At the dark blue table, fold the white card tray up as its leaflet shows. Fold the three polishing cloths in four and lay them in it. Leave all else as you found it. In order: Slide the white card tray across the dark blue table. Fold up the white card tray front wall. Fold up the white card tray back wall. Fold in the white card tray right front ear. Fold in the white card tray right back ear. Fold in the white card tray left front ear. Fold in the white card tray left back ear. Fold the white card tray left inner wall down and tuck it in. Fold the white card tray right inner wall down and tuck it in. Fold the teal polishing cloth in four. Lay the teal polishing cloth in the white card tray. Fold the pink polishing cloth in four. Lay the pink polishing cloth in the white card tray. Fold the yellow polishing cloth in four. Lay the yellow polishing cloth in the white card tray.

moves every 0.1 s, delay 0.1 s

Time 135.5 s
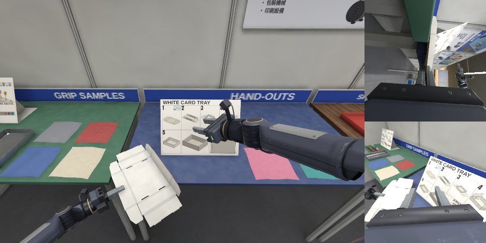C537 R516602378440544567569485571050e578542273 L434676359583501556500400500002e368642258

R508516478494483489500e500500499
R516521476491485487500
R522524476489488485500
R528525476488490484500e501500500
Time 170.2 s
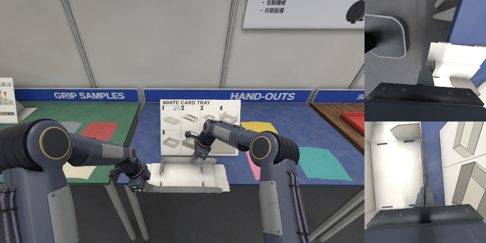C537 R513671392465594501501500600002e558582325 L462672353526597500501500600000e432555304

L503500504
L503500504
L503500505
L503500505
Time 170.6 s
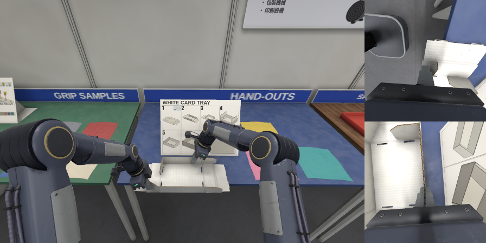C537 R513671392465594501501500600002e558582325 L464672356526597500501500600000e433556306

L503500504
L503500504
L503499504
L503499504
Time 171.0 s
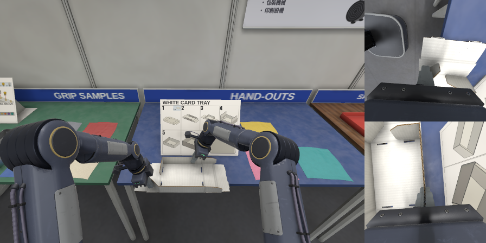C537 R513671392465594501501500600002e558582325 L465672358526597500501500600000e434557307

L504499504
L504500504
L504500504
L504499504
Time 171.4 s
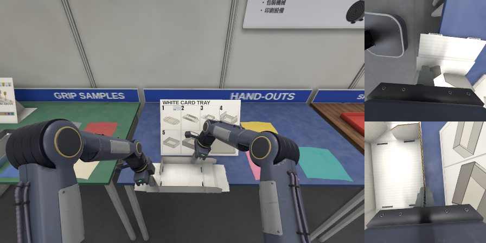C537 R513671392465594501502500600002e558582325 L466672360526597500501500600000e435558308

L504499504
L504499503
L505499503
L505499503
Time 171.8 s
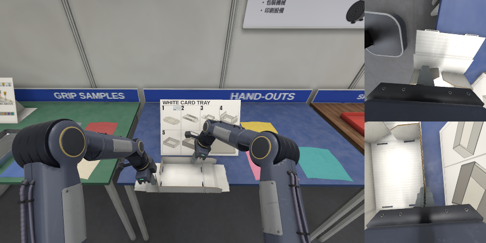C537 R513671392465594501501500600002e558582325 L468672362526597500501500600000e436559309

L505500502
L505500502
L505499502
L506499502
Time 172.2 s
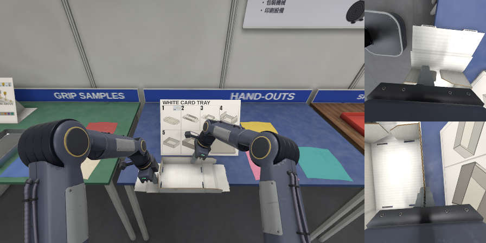C537 R513671392465594500501500600002e558582325 L470672363526597500501500600000e438559310

L506499501
L506500501
L505500501
L506499501
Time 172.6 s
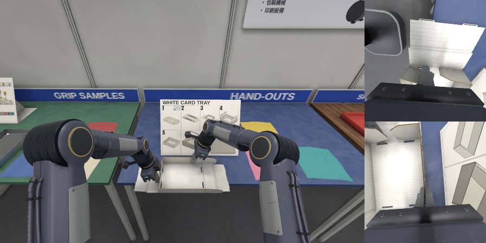C537 R513671392465594500501500600002e558582325 L472672364526597500501500600000e439560311

L506499500
L506499499
L506499499
L506499499
